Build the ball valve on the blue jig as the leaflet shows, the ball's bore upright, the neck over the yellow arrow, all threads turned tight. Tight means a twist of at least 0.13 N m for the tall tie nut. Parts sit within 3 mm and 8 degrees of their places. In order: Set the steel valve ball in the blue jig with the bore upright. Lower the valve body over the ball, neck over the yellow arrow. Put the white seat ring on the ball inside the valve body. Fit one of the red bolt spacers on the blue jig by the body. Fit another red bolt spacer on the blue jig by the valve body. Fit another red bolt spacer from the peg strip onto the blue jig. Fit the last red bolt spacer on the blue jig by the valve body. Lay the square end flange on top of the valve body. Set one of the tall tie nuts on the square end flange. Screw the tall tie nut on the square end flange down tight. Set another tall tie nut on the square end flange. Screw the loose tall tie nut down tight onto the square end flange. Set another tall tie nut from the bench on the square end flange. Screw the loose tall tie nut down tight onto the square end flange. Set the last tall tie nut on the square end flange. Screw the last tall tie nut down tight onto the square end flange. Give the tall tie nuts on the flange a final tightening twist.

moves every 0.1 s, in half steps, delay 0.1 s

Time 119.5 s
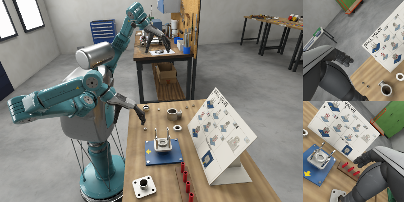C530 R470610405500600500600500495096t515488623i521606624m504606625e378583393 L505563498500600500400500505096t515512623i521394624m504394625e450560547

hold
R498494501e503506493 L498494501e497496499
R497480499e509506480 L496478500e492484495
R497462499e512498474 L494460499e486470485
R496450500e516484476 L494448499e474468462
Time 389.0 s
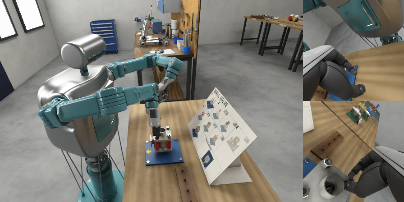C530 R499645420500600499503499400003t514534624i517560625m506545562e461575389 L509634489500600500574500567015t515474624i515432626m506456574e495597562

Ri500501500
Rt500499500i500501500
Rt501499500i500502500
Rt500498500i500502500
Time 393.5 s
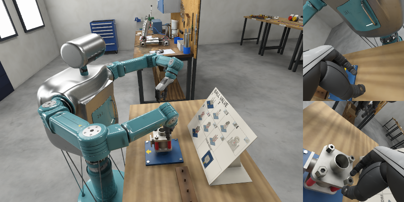C530 R514645421500600500529500596016t515525624i515569626m507543574e450595360 L509634489500600500574500567015t515474624i515432626m506456574e494596562

hold
Rt500505500i500494500
hold
Ri501494500
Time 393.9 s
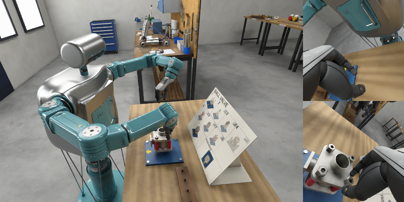C530 R514645421500600500529500596012t515527624i515566626m507543574e450595360 L509634489500600500574500567015t515474624i515432626m506456574e494596562

Rt500504500i501496500
Rt500500499
Rt501507498i501492497m500500499
Rt501513496i502486495m500500497
Rt501517495i502483493
R500500500t502524491i504476490m500500497
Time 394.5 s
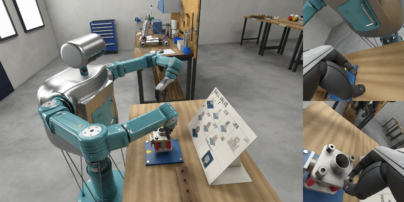C530 R514645421500600500529500596004t515532624i516559625m507543573e450595360 L509634489500600500574500567015t515474624i515432626m506456574e494596562

Rt504529488i506471486m500500497
R502500499500516500500t505530487m500500497
R500500500498544501500i506471485m500500497
R499500498500548500500t505531486i506471485m500500497e478468479
R501500498502528499500m500500497
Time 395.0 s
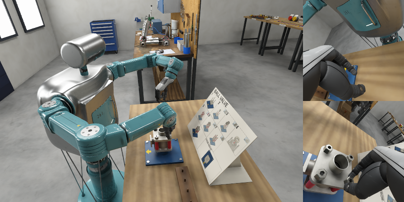C530 R514645421500600499542501591003t513532623i516558625m507544569e448594358 L509634489500600500574500567015t515474624i515432626m506456574e494596562

hold
Rt509531487m500500497
hold
R501500498500502500500
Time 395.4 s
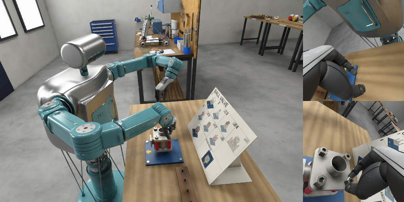C530 R514645421500600500552500585003t511533623i516558625m507544565e447591357 L508634489500600500574500567015t515474624i515432626m506456574e494597562

R501500498500514500500t510531486m500501498
R501500498498524501500
R501500498500518500500
R501500498500508500500
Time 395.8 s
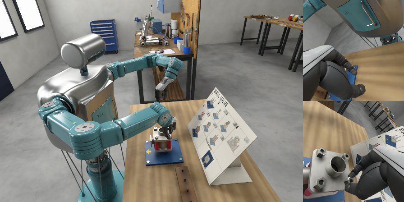C530 R514645422500600500559500580004t511533623i516558625m507545563e446589356 L509634489500600500574500567015t515474624i515432626m506456574e494597562

hold
hold
Rt509524491i504478490
Rt503508498i501492498
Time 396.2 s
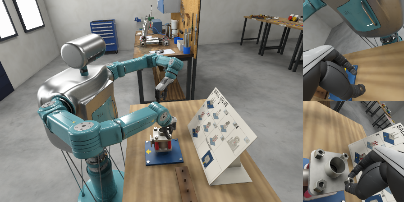C530 R514645422500600500562500578004t511533623i516558625m507545562e446589356 L509634489500600500574500567015t515474624i515432626m506456574e494597562

Rt500499500i501500500
Rt500499500i500501500
Rt500499500i500501500
Rt500498500i499502500
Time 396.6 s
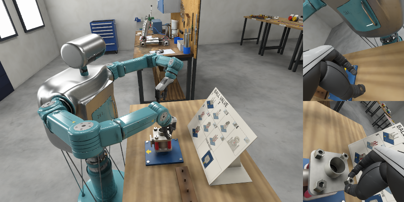C530 R514645421500600500562500578007t511531624i516560625m507545562e446589356 L509634489500600500574500567015t515474624i515432626m506456574e494597562

Rt501495500i500505500m500500502
Rt502495500i499507499
Rt503496501i499506500m500499507
Rt503499501i500503500m500500506
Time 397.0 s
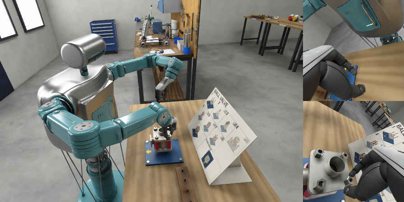C530 R514645421500600500562500578013t512527624i516565625m507545564e446589356 L509634489500600500574500567015t515474624i515432626m506456574e495597562

R501496502m499500506
R501480502m499501503
R497464503t501500500m500500502
R485462513500496500500i499500500m500500502
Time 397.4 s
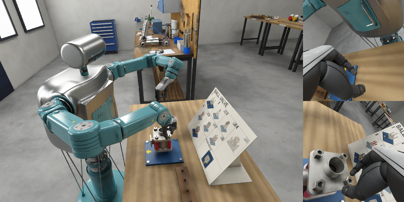C530 R514643421500600500562500578016t514525625i516569625m506544571e446588356 L509634489500600500574500567015t515474624i515432626m506456574e495597562

R466472528500488500500
R444484551500482500500m500500502e496482501
R429494565500478500500e499482504
R437506557500480500500e501490504
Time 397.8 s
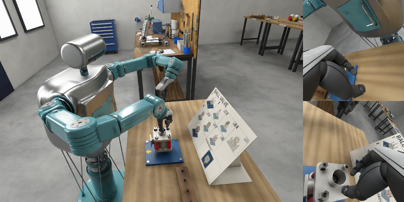C530 R507637427500600500556500583016t515525625i515569625m506544573e444585356 L509634489500600500574500567015t515474624i515432626m506456574e495597562

R457512539500484500500m500499501
R480512518
R493506506
hold
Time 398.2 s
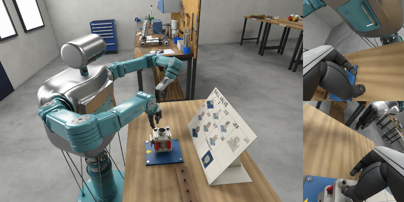C530 R498639436500600500547500588016t515525625i515569625m506543574e445583357 L509634489500600500574500567015t515474624i515432626m506456574e495597562

hold
hold
R502510499501496502500
R502522499501492502500
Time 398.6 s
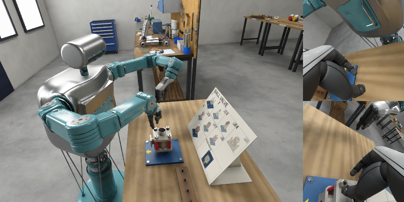C530 R497639436500600500546500589015t515525625i515569625m506543574e445584357 L509634489500600500574500567015t515474624i515432626m506456574e495597562

R502528499
R500524500
R500514500
hold
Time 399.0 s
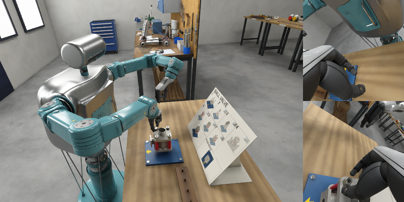C530 R498644436499600500544500590015t515525625i515569625m506543574e446587357 L509634489500600500574500567015t515474624i515432626m506456574e495597562

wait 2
Rt500506500i500495500
hold
Ri500495500
Rt500501500
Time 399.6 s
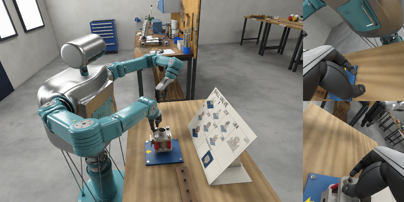C530 R498645436499600500544500590010t515529625i515566625m506543574e446587357 L509634489500600500574500567015t515474624i515432626m506456574e495597562

Rt500508498i501493498m500500499
Rt502518494i503484494m500500497
Rt503525490i504478491
R500500500t502522491i503481492m500500497
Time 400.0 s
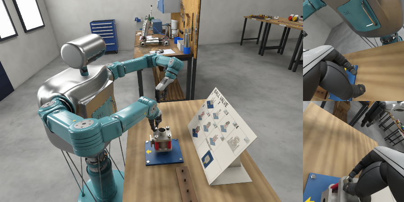C530 R498645436499600500544500590004t515533624i516560624m506543572e446587357 L509634489500600500574500567015t515474624i515432626m506456574e495597562

Rt503523491i503480492m500500497
R500500500m500500497
Rt504528488i505475489m500500497
Rt504529487i505474488m500500497
R500502500500516500500t505531486i506472487m500500497
R500502500500546500500m500500497
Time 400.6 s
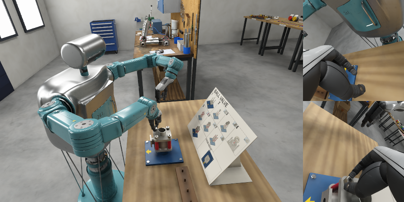C530 R497645436499600500543500590003t514534624i516560624m507543567e446588357 L509634489500600500574500567015t515474624i515432626m506456574e495597562

R500500500500554500500m500500497e491450507
R502500499500534500500
hold
Rt511531486m500501499
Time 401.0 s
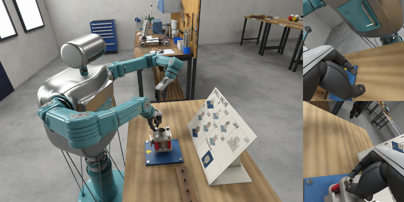C530 R497645436499600500567500574002t510534623i516559624m507543564e445580358 L508634489500600500574500567015t515474624i515432626m506456574e494597562

hold
Rt510526490i504478490
Rt504510497i501491497
Rt499500500i499500500m500499501
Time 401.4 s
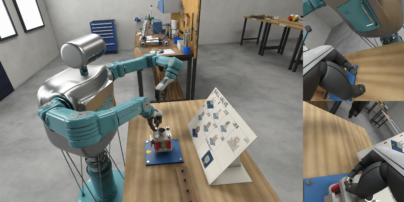C530 R497645436499600500568500574003t511534623i518559624m507544563e445580358 L508634489500600500574500567015t515474624i515432626m506456574e494597562

Rt499499500i499501500
Rt499499500i499502500
Rt500498500
Rt501494500i499505500m500500501
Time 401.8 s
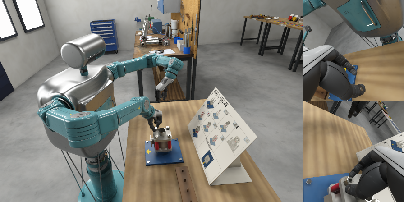C530 R498645436499600500568500574006t509531624i516562625m507543564e445580358 L509634489500600500574500567015t515474624i515432626m506456574e494597562

Rt503494500i499507500m500500502
Rt504496500m500500507
Rt504498500i500502500
R500498500m499500506
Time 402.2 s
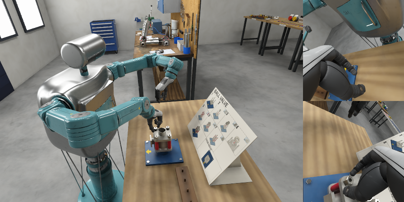C530 R498645436499600500568500573015t512526624i515569625m507543568e445580358 L509634489500600500574500567015t515474624i515432626m506456574e494597562

R500484500m499500502
R500466500500502500500t501500500i500501500m500500503
R500462494500516500500t501505500i500497500m500501501
R501472487500536500500t501500500i500499500m500501502
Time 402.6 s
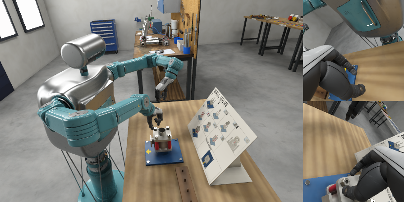C530 R498640436499600500569500572015t514525624i515569625m506543573e444579358 L509634489500600500574500567015t515474624i515432626m506456574e494597562

R501484475498556501500t501505499i501494499m500501500
R502490464498570501500t500497501i500501501m500500501
R503494460500578500500t500497501m500500501
R503498458500582500500i499503501e503476518
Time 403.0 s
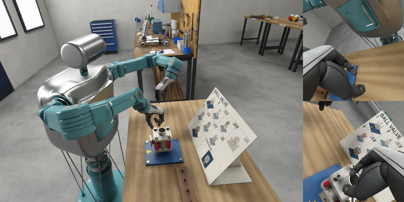C530 R498637430499600500593501537013t515527624i516567625m506544573e441573358 L509634489500600500574500567015t515474624i515432626m506456574e494597562

R503502460500580500500e509474525
R502506464499574498500
R501510473500560500500
R502510483500542500500
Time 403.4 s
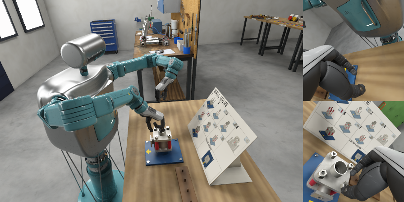C530 R498638422500600500598500482016t515525625i515569626m506544574e443568362 L509634489500600500574500567015t515474624i515432626m506456574e494596562

R502508493498522501500
hold
hold
R498500501
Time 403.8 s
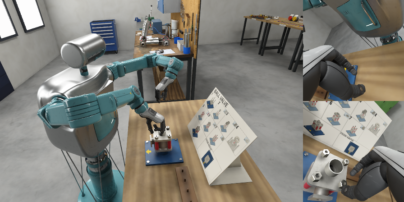C530 R499639420499600500595500468016t515525625i515569626m506544574e445568364 L509634489500600500574500567015t515474624i515432626m506456574e494596562

hold
R500504500
R498516501502498499500
R497526503502496499500
R498528501
R500522500
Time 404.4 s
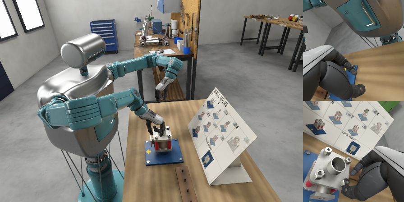C530 R498642420500600501595501470016t515525625i515569626m506544574e446570364 L509634489500600500574500567015t515474624i515432626m506456574e494596562

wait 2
R500500500
hold
Rt500504500i500496500
Rt500506500i500493500
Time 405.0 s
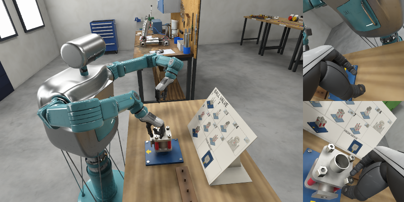C530 R498645420500600501595500470016t515525625i515569626m506544574e447572364 L509634489500600500574500567015t515474624i515432626m506456574e494596562

Rt500506500i500493500
Rt500501499i500497499
Rt500507498i501492497m500500499
Rt501512496i502486495m500500497
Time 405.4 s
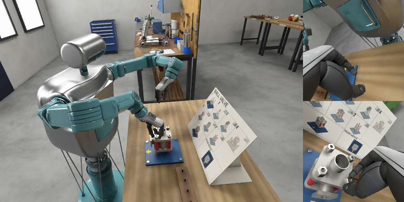C530 R498645420500600501595500470008t515530624i515563626m506544574e447572364 L509634489500600500574500567015t515474624i515432626m506456574e494596562

Rt502519494i504480493
Rt503527489i505472487m500500497
Rt503525490i504474488m500500497
Rt503523491i503476489m500500497
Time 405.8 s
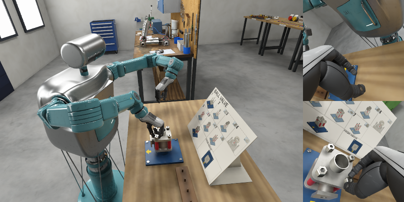C530 R498645420500600500595500470003t515534623i517560625m506544571e447572364 L509634489500600500574500567015t515474624i515432626m506456574e494596562

Rt503524490i503474488m500500497
R501502502t504527488i504471486m500500497
R500502500500502500500t505528487i505470485m500500497
R500500500500518500500m500500497e509490518
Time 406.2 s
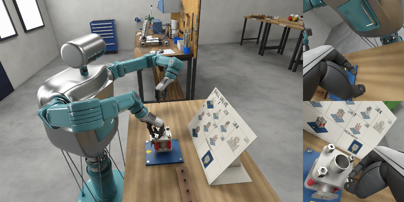C530 R498645420500600501595500470003t514534623i516560625m506544567e447572364 L509634489500600500574500567015t515474624i515432626m506456574e494596562

R500500500500534500500m500500497
R500500500500544500500
R498500499500544500500
R498500499498528501500t509529487m500501499
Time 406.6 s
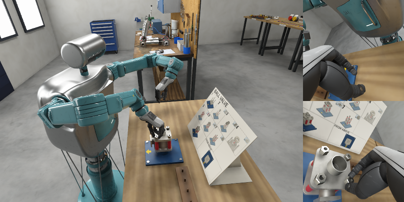C530 R499645421500600501585500448002t511534623i517560625m507544564e450571369 L509634489500600500574500567015t515474624i515432626m506456574e494596562

R498500499498512501500
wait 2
Rt510523491i503476489
Rt504509498i501491497
Rt500499500i500501500
Rt500499500
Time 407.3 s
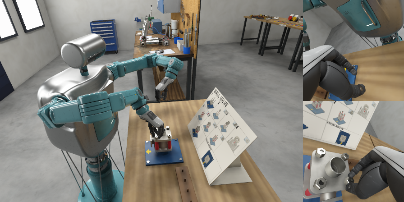C530 R499645421500600500580500441003t510534623i517560625m507545563e452571372 L509634489500600500574500567015t515474624i515432626m506456574e494596562

Rt500498500i499501500
Rt500498500i500501500
Rt501494500i500504500m500500501
Rt503494501i499506500m500499505
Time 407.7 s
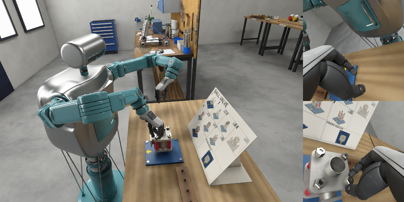C530 R498645420500600500580500440007t510532623i517563625m507545563e452571372 L509634489500600500574500567015t515474624i515432626m506456574e494596562

Rt504495501i498506500m500500506
Ri498502500m500500506
R500498500t502499500m500500506
R500480500m500499504
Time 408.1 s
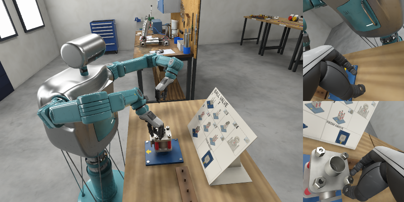C530 R498645420500600500580500440016t513526624i516569625m507545569e452571372 L509634489500600500574500567015t515474624i515432626m506456574e494596562

R500458500500496500500t501497500i500502500m500499504
R494442500500472500500t501492500i500508500m500500502
R487434499500442500500t501487500i500513500e444472447
R475432501500426500500t500483500i500516500e429478432
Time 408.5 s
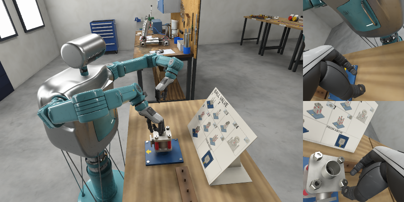C530 R498637420500600500585500447020t515523624i515571625m507543574e448567369 L509634489500600500574500567015t515474624i515432626m506456574e494596562

R467438501500424500500t500486500i500513500e426492429
R468458503500438500500
R475478501500456500500
R488492501501476502500
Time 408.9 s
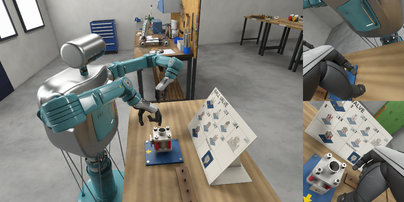C530 R493626420500600500600500491044t515507624i515587626m507544574e435565356 L508634489500600500574500567015t515474624i515432626m506456574e494597562

R496500501
R500500500
hold
hold
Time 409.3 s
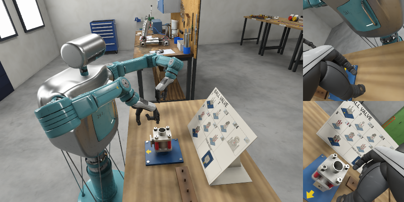C530 R490624421500600500600500506047t515504624i515589626m507544574e432566354 L509634489500600500574500567015t515474624i515432626m506456574e494596562

hold
hold
hold
hold
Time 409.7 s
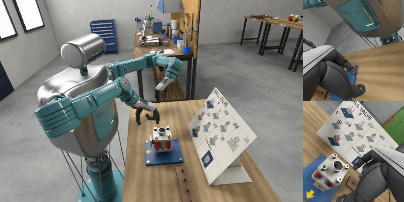C530 R490624421500600500600500506047t515504624i515589626m507544574e432566354 L509634489500600500574500567015t515474624i515432626m506456574e494596562

hold
hold
